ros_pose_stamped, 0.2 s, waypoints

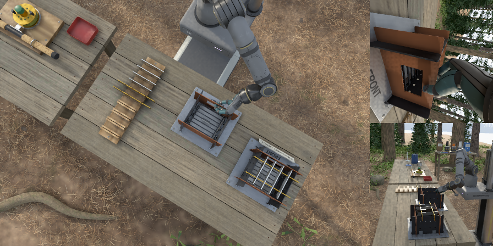R 432 244 910, 12 -76 -64, 99 10 6, 1, tips 12 31 105, 17 44 106, 6 45 105. Base. Camera 695 235 1919, -12 -7 -99, -50 86 0
pose: {position: {x: 0.4317, y: 0.2436, z: 0.9104}, orientation: {x: 0.617, y: 0.663, z: -0.263, w: 0.332}}
gripper: {position: 0.0005}
thumb: {thumb_x: 0.0121, thumb_y: 0.0310, thumb_z: 0.1046}
index: {index_x: 0.0174, index_y: 0.0436, index_z: 0.1058}
middle: {middle_x: 0.0064, middle_y: 0.0447, middle_z: 0.1052}
base: {forward: 0.0000, left: 0.0000, turn_left: 0.000}

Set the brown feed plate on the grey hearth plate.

pose: {position: {x: 0.4337, y: 0.2389, z: 0.9428}, orientation: {x: 0.617, y: 0.663, z: -0.263, w: 0.333}}
gripper: {position: 0.0085}
thumb: {thumb_x: 0.0121, thumb_y: 0.0270, thumb_z: 0.1037}
index: {index_x: 0.0174, index_y: 0.0526, index_z: 0.1048}
middle: {middle_x: 0.0074, middle_y: 0.0507, middle_z: 0.1052}
base: {forward: 0.0001, left: 0.0001, turn_left: 0.000}
